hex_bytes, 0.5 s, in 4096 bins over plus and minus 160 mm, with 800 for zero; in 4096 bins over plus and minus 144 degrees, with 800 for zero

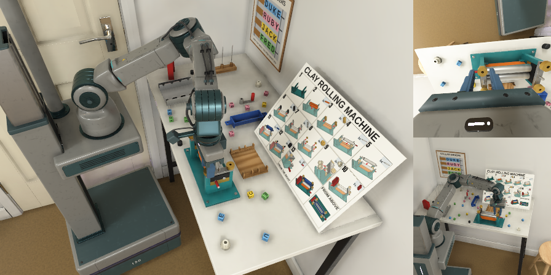R 3 668 533, 0 100 0, -32 0 95, 33. Camera 796, 0 72 70, 100 0 0

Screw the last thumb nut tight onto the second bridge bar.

7FB80689C8007FF75CFEF
